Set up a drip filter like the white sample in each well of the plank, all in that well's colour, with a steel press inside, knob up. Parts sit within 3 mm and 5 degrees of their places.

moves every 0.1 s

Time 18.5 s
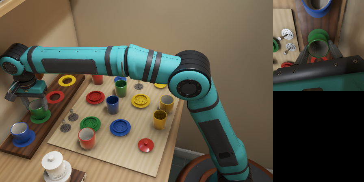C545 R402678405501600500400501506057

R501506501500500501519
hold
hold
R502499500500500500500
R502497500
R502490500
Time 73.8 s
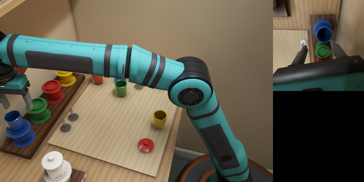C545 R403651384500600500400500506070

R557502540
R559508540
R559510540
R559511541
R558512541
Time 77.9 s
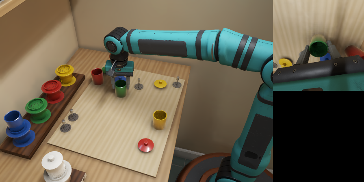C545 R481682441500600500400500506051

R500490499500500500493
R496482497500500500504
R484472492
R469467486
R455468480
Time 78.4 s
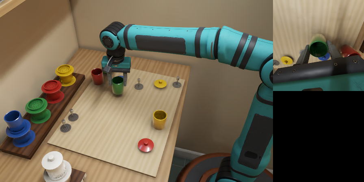C545 R476675439500600500400500506051

R447473476
R443478474
R441480473
R441482473
R440483473
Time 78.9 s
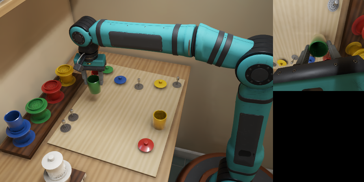C545 R455666430501600500400501506051

R441484473
R441483473
R441483473
R441483473
R441484473
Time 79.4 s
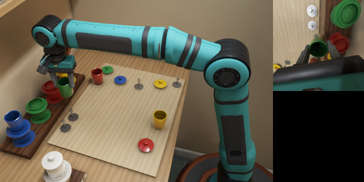C545 R427659417501600500400501506051

R441486473
R445490475
R452495478
R465502484
R479507490
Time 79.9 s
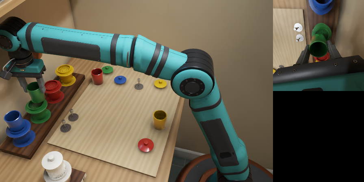C545 R405656406501600500400501506051

R491506496
hold
R500500500
R501499500
hold
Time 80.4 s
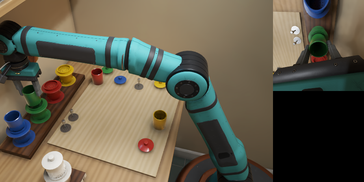C545 R402658405500600500400500506051

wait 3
R502497501
hold
hold
R503503501
R503507500
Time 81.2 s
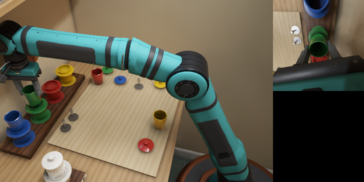C545 R402658405500600500400500506051

R503511500
R502512500
R501510500
R501506501
hold
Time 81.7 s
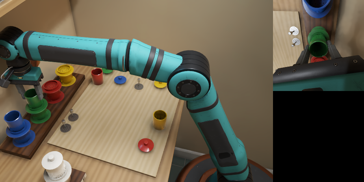C545 R402662405500600500400500506051

hold
R502499500
hold
hold
R501499500500500500519
hold
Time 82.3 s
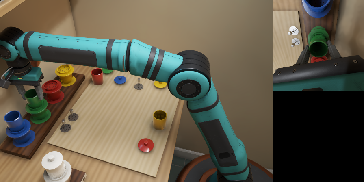C545 R402663405500600500400500506057

hold
hold
R502497500
R502489500
R502479500
R506469500
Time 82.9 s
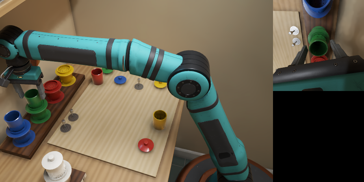C545 R402662405500600500400500506070

R513465499
R531471498
R549480497
R564492496
R570500495
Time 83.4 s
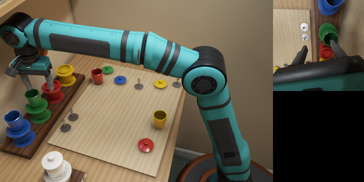C545 R413651404500600500400500506070

R571507494
R570509495
R571510495
R571510495
R571510494
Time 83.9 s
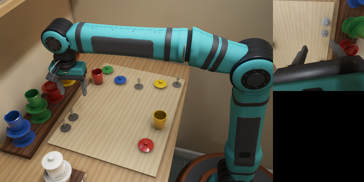C545 R445655402500600500400500506070

R571510494
R571510495
R571511495
R571511495
R570511495
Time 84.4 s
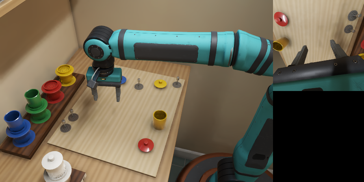C545 R475660401500600500400500506070

R571510494
R571511494
R571511494
R569513495
R564515495
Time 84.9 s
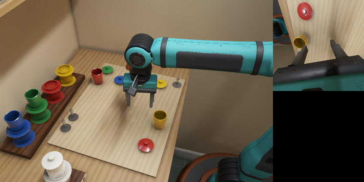C545 R502665399500600500400500506070

R556518495
R541519496
R525518498
R512512499
hold
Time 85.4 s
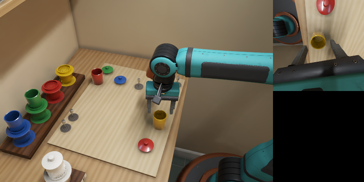C545 R521673398500600500400500506070

hold
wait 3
R500500499
R499500498
hold
hold
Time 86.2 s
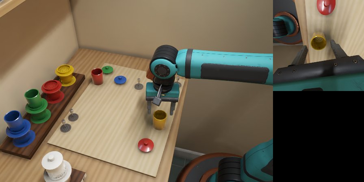C545 R521673397500600500400500506070

hold
R501506500
R501513499
R501520499
R500520499
R500517500
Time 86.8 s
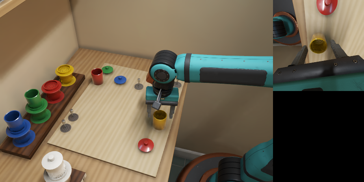C545 R521679397500600500400500506070

R500511500
R501506500
hold
hold
R501499499500500500475
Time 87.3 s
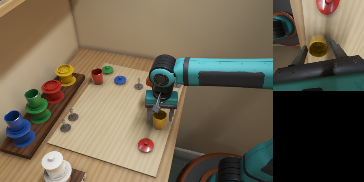C545 R521682398500600500400500506070

hold
hold
hold
R501497500
R500491500500500500493
R496482502
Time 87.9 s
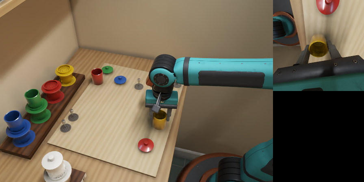C545 R521682398500600500400500506051

R484474509500500500504
R470469518
R457472526
R450477531
R446482533
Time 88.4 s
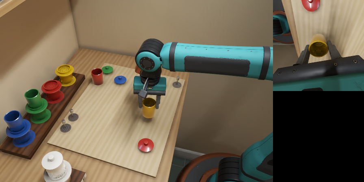C545 R508671405501600500400501506051

R445485534
R445487535
R445488534
R445488534
R444488534
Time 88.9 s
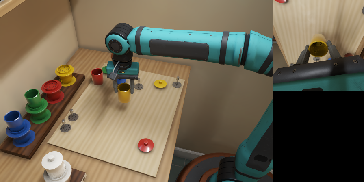C545 R484665419501600500400501506051

R444487535
R445488535
R445488534
R445488534
R445487534
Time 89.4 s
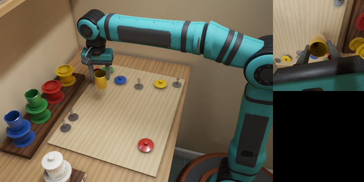C545 R460661433501600500400501506051

R445487535
R445488534
R445488534
R445489534
R445490534
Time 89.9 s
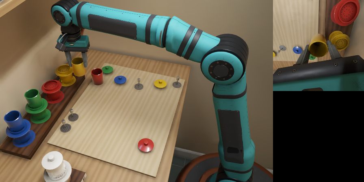C545 R435656448501600500400501506051

R449495532
R455499528
R468505521
R481508513
R492507506
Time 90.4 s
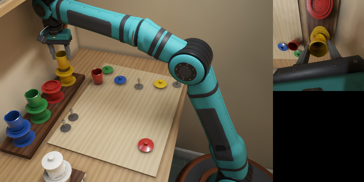C545 R417656458501600500400501506051

hold
R500500500
R501499500
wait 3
R502498500
hold
hold
R502502500
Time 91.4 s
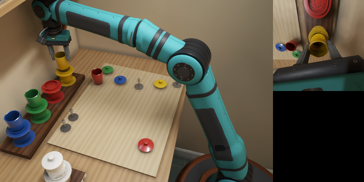C545 R417658459500600500400500506051

R502507500
R502511500
R502512500
R501509500
R501506500
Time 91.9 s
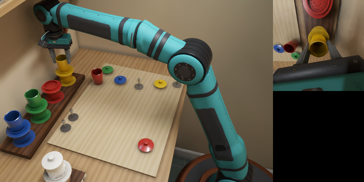C545 R417662459500600500400500506051

hold
hold
hold
R501499500500500501519
hold
